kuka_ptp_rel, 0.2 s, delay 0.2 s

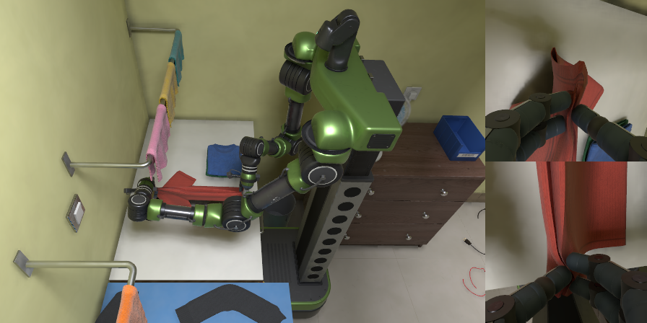R joints -48 -10 138 18 -101 143, 279 11 936, 9 -15 -98, 0 -99 15, 0, tips 0 -4 145, 12 9 146, -12 9 147. L joints -2 33 66 75 -90 99, 659 12 936, 0 -57 -82, 0 -82 57, 0, tips 0 13 145, 12 -4 147, -12 -5 146. Torso joints 619. Base. Camera 355 887 2075, -5 -68 -73, -100 2 5

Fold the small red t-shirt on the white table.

R: PTP_REL {A1 -1.40, A2 0.67, A3 -2.18, A4 -0.93, A5 1.38, A6 0.70}
L: PTP_REL {A1 0.89, A2 0.07, A3 -1.46, A4 0.06, A5 -0.50, A6 -1.57}
L: GRIP(0.4)
